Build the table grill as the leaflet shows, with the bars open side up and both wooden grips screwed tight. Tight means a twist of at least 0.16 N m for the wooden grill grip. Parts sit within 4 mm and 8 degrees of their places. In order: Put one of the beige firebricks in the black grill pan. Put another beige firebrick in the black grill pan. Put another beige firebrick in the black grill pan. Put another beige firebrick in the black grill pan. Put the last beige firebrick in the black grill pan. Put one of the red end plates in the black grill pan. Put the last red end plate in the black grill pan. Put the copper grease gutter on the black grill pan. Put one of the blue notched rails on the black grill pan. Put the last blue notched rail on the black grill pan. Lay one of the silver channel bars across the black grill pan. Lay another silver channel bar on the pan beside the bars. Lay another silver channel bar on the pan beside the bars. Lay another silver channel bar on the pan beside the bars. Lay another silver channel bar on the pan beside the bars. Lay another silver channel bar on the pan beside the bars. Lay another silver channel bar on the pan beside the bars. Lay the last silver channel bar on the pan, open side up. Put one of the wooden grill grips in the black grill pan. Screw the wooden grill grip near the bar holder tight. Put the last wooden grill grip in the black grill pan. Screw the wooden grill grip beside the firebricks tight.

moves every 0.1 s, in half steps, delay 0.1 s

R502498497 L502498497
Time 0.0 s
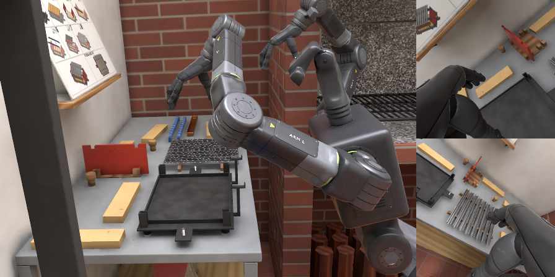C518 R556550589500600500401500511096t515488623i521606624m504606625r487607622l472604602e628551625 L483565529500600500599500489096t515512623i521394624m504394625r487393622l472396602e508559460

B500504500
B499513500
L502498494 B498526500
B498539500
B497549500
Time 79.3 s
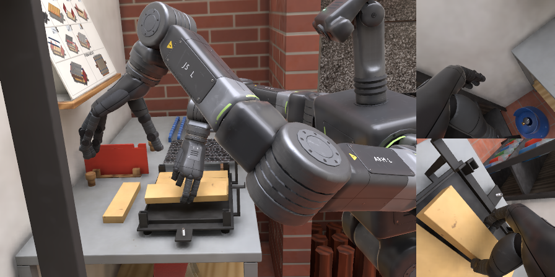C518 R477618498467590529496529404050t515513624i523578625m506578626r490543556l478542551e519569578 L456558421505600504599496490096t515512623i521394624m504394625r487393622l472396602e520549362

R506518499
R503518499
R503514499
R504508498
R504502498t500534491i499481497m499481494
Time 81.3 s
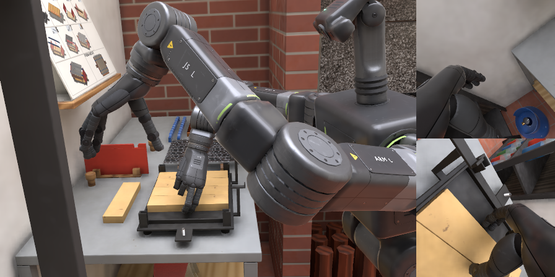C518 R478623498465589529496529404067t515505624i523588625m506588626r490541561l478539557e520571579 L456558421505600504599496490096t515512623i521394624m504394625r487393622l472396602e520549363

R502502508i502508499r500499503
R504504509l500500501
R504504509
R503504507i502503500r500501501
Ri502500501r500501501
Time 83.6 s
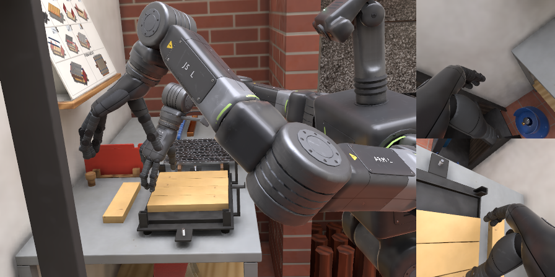C518 R458609507495596527440519422090t515494624i524599626m506600626r490540566l478539559e518566577 L456558420505600504599496490096t515512623i521394624m504394625r487393622l472396602e520549363

R426508531482570503500
R426514531481570504500
R429524531481570507500e484506485
R430538532484570511500
R438546527486562510500
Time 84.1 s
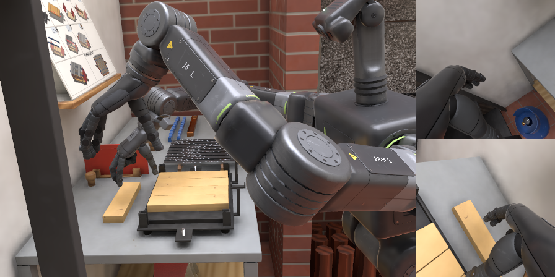C518 R439613515505599510405508469090t515494624i524599626m506600626r490540566l478539559e515569574 L456558421505600504599496490096t515512623i521394624m504394625r487393622l472396602e520549362

R452554520489548510500
R468550513493532507500
R485536505497518505500
R494518501
R501506498501502503500
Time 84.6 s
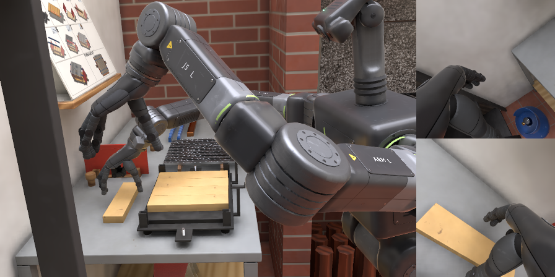C518 R428624519501600500400501505090t515494624i524599626m506600626r490540566l478539559e512573571 L456558421505600504599496490096t515512623i521394624m504394625r487393622l472396602e520549362

hold
hold
R503498499
R503500499t500503500i500498500m500498500
R503508499t500509500i500493500m500492500
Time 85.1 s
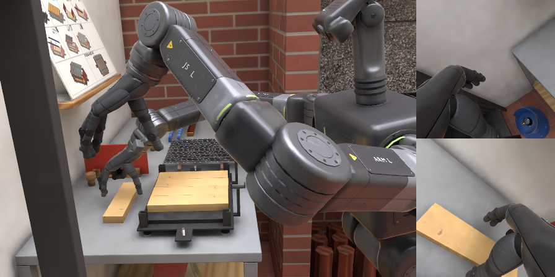C518 R427626519500600500400500506090t515494624i524599626m506600626r490540566l478539559e512574571 L456558421505600504599496490096t515512623i521394624m504394625r487393622l472396602e520549362

R503518499t500512500i500490500m500489500
R503524499t500511500i500490500m500489500
R502524497t500511500i500490500m500488500
R502514497t500511500i500490500m500488500
Rt500510500i500490500m500488500
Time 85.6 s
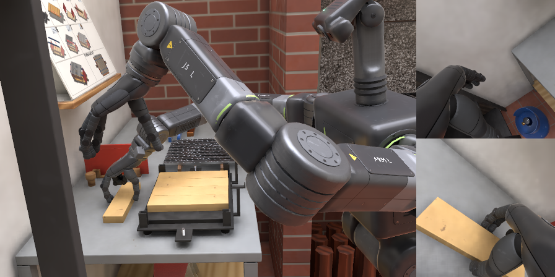C518 R427631519500600500400500506055t515512625i524583626m506581626r490540566l478539559e511576571 L456558421505600504599496490096t515512623i521394624m504394625r487393622l472396602e520549362

Rt500499500i500490500m500500499
Rt500510499i499497499m500494498r500500499l500500499
Rt501524495i499491498m500488496r500500497l501500497
Rt503535491i498487497m500484496
Rt503533492i499486498r500500497l501501497
Rt503535491i499482497m499480495r500500497l501501497
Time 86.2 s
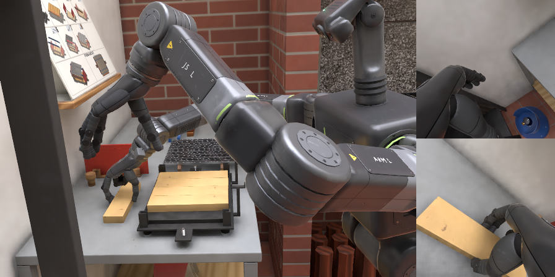C518 R428631519500600500400500506050t515514624i524580625m506580625r490540564l479539557e511576571 L456558421505600504599496490096t515512623i521394624m504394625r487393622l472396602e520549362

Rr500500497
Rr500500497l500500498
hold
Ri498483497m500481495r500501497l500500498
hold
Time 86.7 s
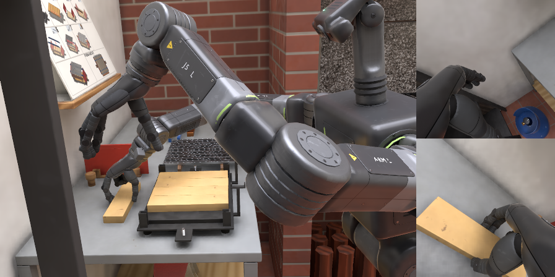C518 R428631519500600500400500506050t515514625i524579625m506579625r491540559l479540553e511576571 L456558421505600504599496490096t515512623i521394624m504394625r487393622l472396602e520549362

hold
R504488498500498500500r499501499l500501499
R505476496501496498500
R514450490501488498500
R523426482499478497500r500501499l500501499e510468511
R540406471500464496500
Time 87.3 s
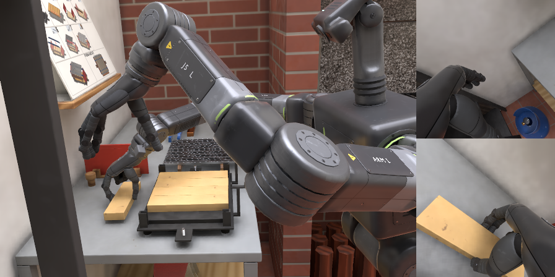C518 R429626518501600500400501500050t516514625i524579625m507579625r490541557l478541551e512573572 L456558421505600504599496490096t515512623i521394624m504394625r487393622l472396602e520549362

R551404461502454494500
R560412453503442492500
R568426448502436489500
R573440444504432490500
R574450443504430490500e498484496
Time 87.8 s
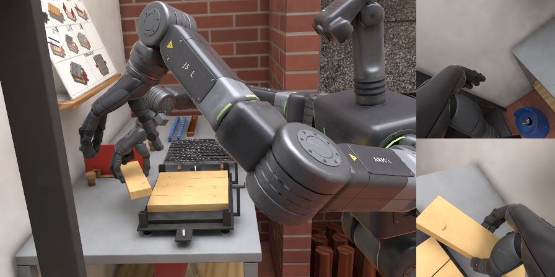C518 R441608509506600503408507463050t516514625i524579625m507579625r490542556l478542551e515568574 L456558421505600504599496490096t515512623i521394624m504394625r487393622l472396602e520549362

R576462444505430492500e492486490
R577474442507428493500e485490483
R577488442507430493500e479496477
R575500441509430494500e477502476
R574520443509432494500e475508472
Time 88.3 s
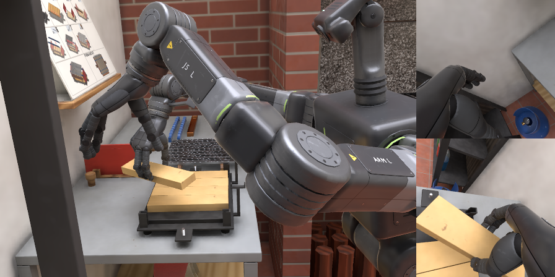C518 R461601495507599514450516415050t516514625i524579625m507579625r490542556l478542551e512565570 L456558421505600504599496490096t515512623i521394624m504394625r487393622l472396602e520549363

R571538448510436495500e475514472
R557552458507448497500e479520477
R544556468506462499500e485524486
R526544481503478499500e490520489
R514526490501490498500e494512494
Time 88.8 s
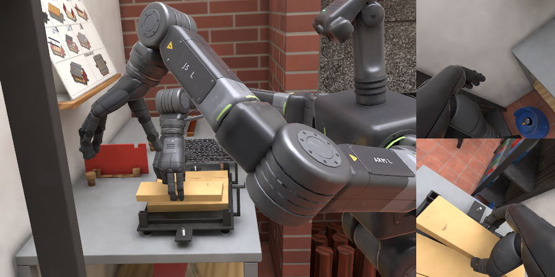C518 R475613485501597523493523403050t516514625i524579625m507579625r490542556l478542551e507570566 L456558420505600504599496490096t515512623i521394624m504394625r487393622l472396602e520549363

R507510497
hold
hold
hold
hold
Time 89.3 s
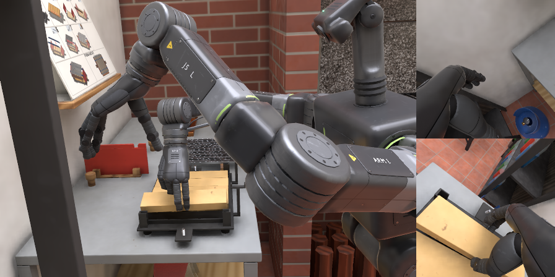C518 R476616484501597523495523403050t516514625i524579625m507579625r490542556l478542551e507571566 L456558420505600504599496490096t515512623i521394624m504394625r487393622l472396602e520549363

R504500498501498503500
R506506494501498506500
R508512495501498506500
R508516495500498504500
R506518499
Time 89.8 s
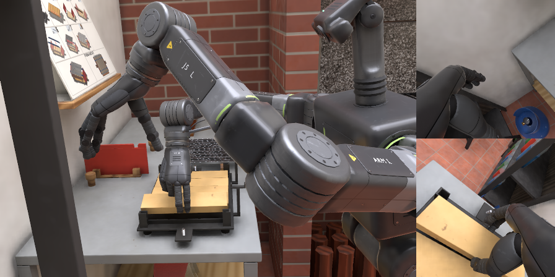C518 R476618484499597523496523403050t516514625i524579625m507579625r490542556l478542551e507571566 L456558420505600504599496490096t515512623i521394624m504394625r487393622l472396602e520549363

R504516498
R503512499
R503508499
R503502499
hold
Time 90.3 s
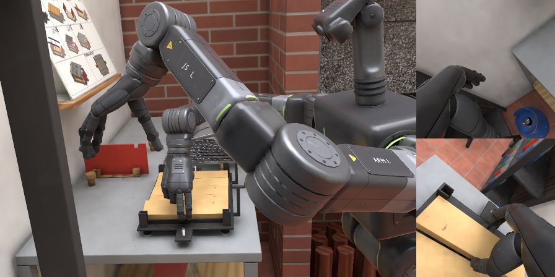C518 R476622484498597523496523403050t516514625i524579625m507579625r490542556l478542551e508574566 L456558420505600504599496490096t515512623i521394624m504394625r487393622l472396602e520549363

hold
R501500498t501527494i499487498m499486496r500501500
Rt500509499i500496500m500495499
R503500499502500501500t500499500i500501500m500501500r500499500
Ri500502500m500502501r500499500
Rt500499500i500502500m500503501
Rt500498500i500503500m500504501
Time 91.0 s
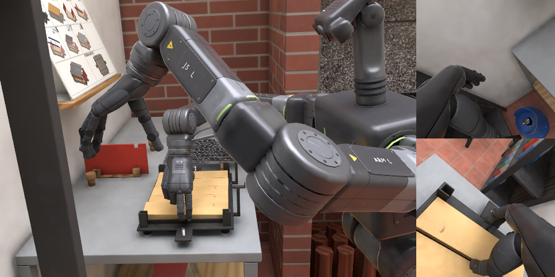C518 R477623484497597523496523403052t516512625i524580625m506579625r490542556l478542551e508574566 L456558420505600504599496490096t515512623i521394624m504394625r487393622l472396602e520549363

Rt500494500i500506500m500508501r500500501l500499501
Rt500492500i500509500m500514500r500498503
Rt499494500i500505500m500516500r500499506l500499504
Rt499498500m500506500r500499504
Rm500498500r500500503l501499506
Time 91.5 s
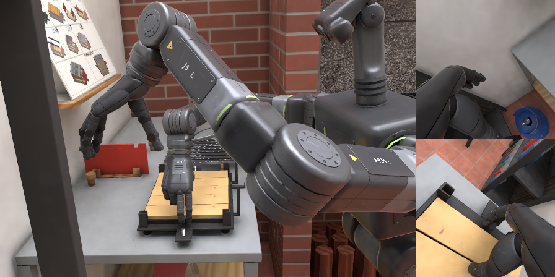C518 R477623484497597523496523403071t515504625i524589625m507593625r490540561l478540553e508574566 L456558420505600504599496490096t515512623i521394624m504394625r487393622l472396602e520549363

Rm500495500r500500502
R501496498r500500502l501499504
R501490498r500500502
R501480498r500500502
R503458499r500500502
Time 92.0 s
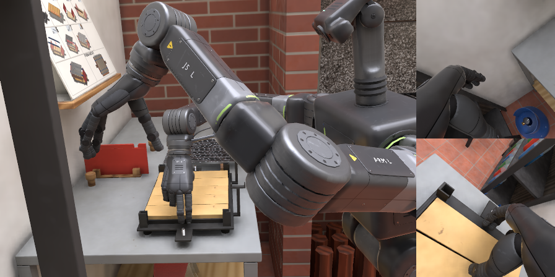C518 R476622484497597524496523403069t515505625i524589625m506589625r490540564l479539559e507574566 L456558420505600504599496490096t515512623i521394624m504394625r487393622l472396602e520549363

R503436502
R500418512e503462502
R495412527502500501500
R490428557505500503500
R483454586508500503500
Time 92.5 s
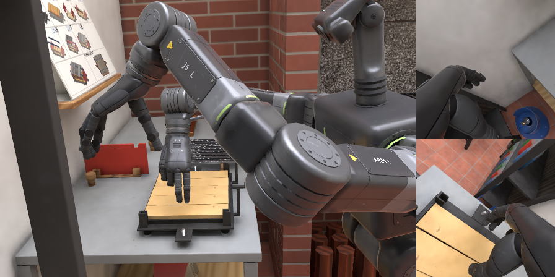C518 R476605487496597524496524403069t515505625i524588625m506588625r490540566l479539560e510566568 L456558420505600504599496490096t515512623i521394624m504394625r487393622l472396602e520549363

R476480613510500504500
R473498629510500504500e554504553
R471506636510500506500e559508553
R473506637510500506500e553506543
R472506634513500506500e551510539
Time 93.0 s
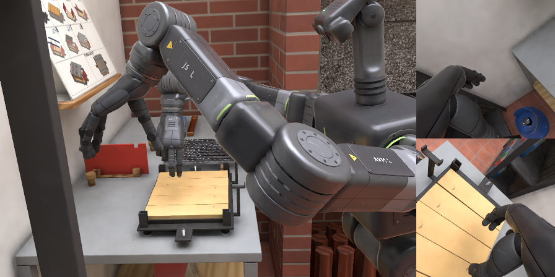C518 R469602514493595530495530405069t515505625i524588625m506588625r490540566l479539560e520566579 L456558421505600504599496490096t515512623i521394624m504394625r487393622l472396602e520549363

R471506636513500506500e545504530
R472506634510504506500
R472496634509510508500
R476486632505522510500
R476472632503534514500
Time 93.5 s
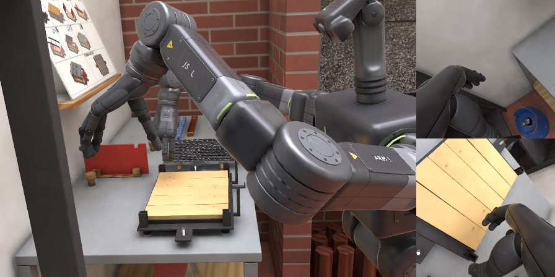C518 R462604548489592538491537408069t515505625i524588625m506588625r490540566l479539560e532568587 L456558421505600504599496490096t515512623i521394624m504394625r487393622l472396602e520549362

R480460629503546518500
R480450629502556520500
R481446628503560521500
R481446628506560520500
R479446626508560521500
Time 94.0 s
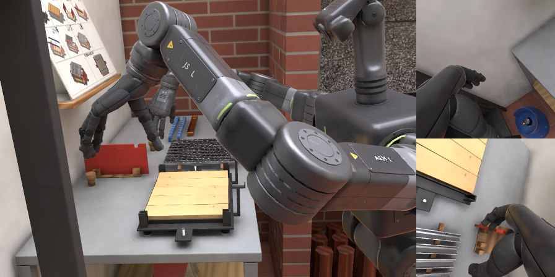C518 R456595581493590543451534420069t515505625i524588625m506588625r490540566l479539560e540568591 L456558421505600504599496490096t515512623i521394624m504394625r487393622l472396602e520549362

R478446625511560521500e495484497 Le497500501
R481450616512558519500e487482494
R484454601512550515500e479482492
R488466575510538511500e478486491
R491476549507526507500e480490490
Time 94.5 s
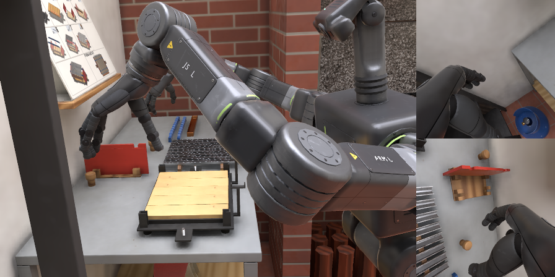C518 R451582614504586551413528459069t515505625i524588625m507588625r490540566l479539560e537564589 L456558421505600504599496490096t515512623i521394624m504394625r487393622l472396602e520549362

R495486523e488494493
R498490506503504502500e495498497
Re498500499
hold
hold
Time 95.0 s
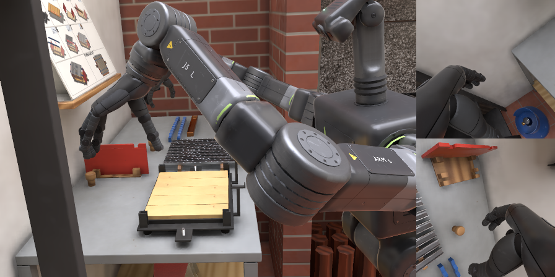C518 R450580619506585553409527467069t515505625i524588625m507588625r490540566l479539560e536563588 L456558421505600504599496490096t515512623i521394624m504394625r487393622l472396602e520549362

hold
hold
R500496496
hold
hold
R502498497
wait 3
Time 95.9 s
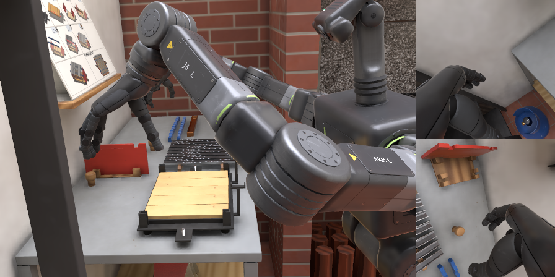C518 R450580619506585553409527467069t515505625i524588625m507588625r490540566l479539560e536563588 L456558421505600504599496490096t515512623i521394624m504394625r487393622l472396602e520549362

Re494508498 Le501500503
hold
hold
hold
hold
hold
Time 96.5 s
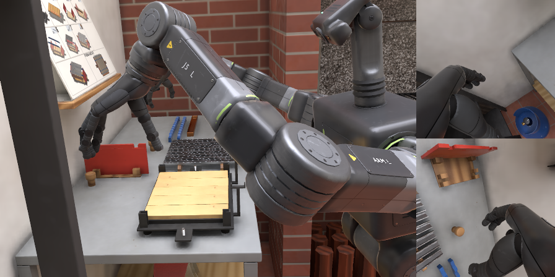C518 R450580619506585553409527467069t515505625i524588625m507588625r490540566l479539560e535564588 L456558421505600504599496490096t515512623i521394624m504394625r487393622l472396602e520549362

hold
Re458560481 Le499500502
Re449568475
Re450570474
Re455562474
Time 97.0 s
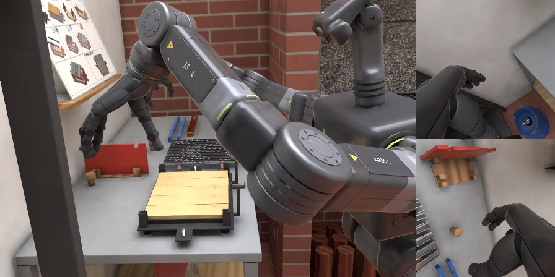C518 R449578618505584554410527466069t515505625i524588625m507588625r490540566l479539560e532568587 L456558421505600504599496490096t515512623i521394624m504394625r487393622l472396602e520549362

Re463550477
Re467532477
Re470522476
Re470518476
Re475514480
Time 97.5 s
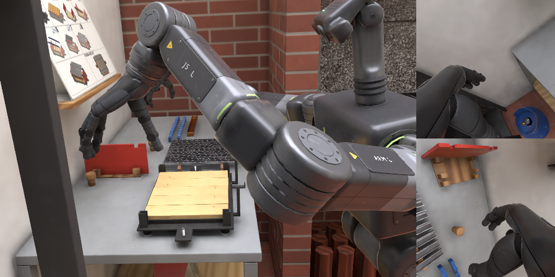C518 R450580619506585553409526467069t515505625i524588625m507588625r490540566l479539560e522579580 L456558421505600504599496490096t515512623i521394624m504394625r487393622l472396602e521548362

hold
hold
hold
hold
R506496499
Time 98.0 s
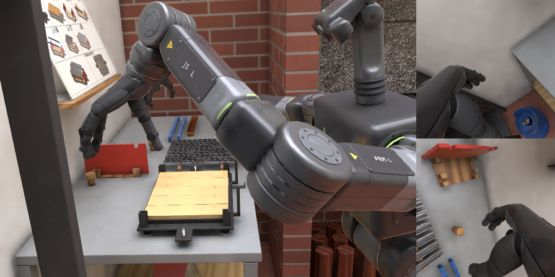C518 R450580619506585553409527467069t515505625i524588625m507588625r490540566l479539560e521580579 L456558421505600504599496490096t515512623i521394624m504394625r487393622l472396602e521549362

R514500509501504503500
R525504520501506503500
R544510542501510506500
R564516559502514508500
R580522576502520511500
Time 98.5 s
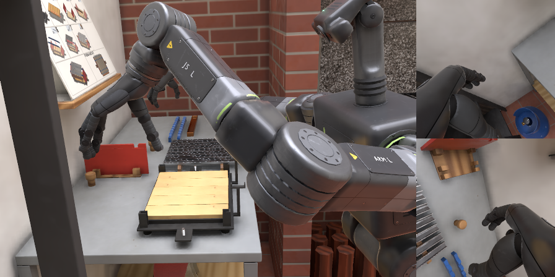C518 R456582625506584553407524472069t515505625i524588625m507588625r490540566l479539560e525582582 L456558421505600504599496490096t515512623i521394624m504394625r487393622l472396602e521549362

R587526583502522511500e584530539
R590524585504522512500e578530530
R590524583505522510500e564536519
R592524586505522510500e547540508
R590526585505522510500
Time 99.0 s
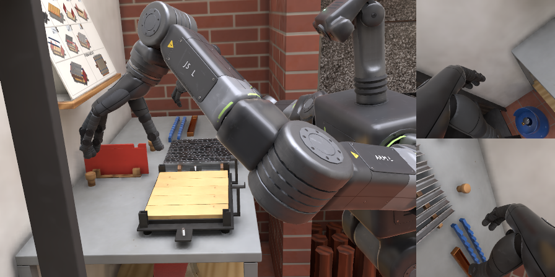C518 R477589646508583555402515491069t515505625i524588625m507588625r490540566l479539560e544590590 L456558421505600504599496490096t515512623i521394624m504394625r487393622l472396602e521549362

R590526585506522509500
R592530586506524509500
R592528586507524507500
R590528585509524508500
R587530583509522508500
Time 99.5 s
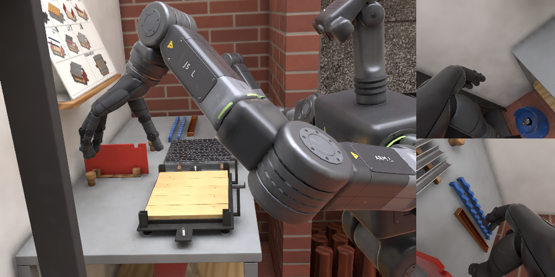C518 R499595668511581557401506510069t515505625i524588625m507588625r490540566l479539560e550599590 L456558421505600504599496490096t515512623i521394624m504394625r487393622l472396602e521549362

R581532577507520507500
R567532563507516504500
R549532545506514502500
R529528525504508500500
R514520511
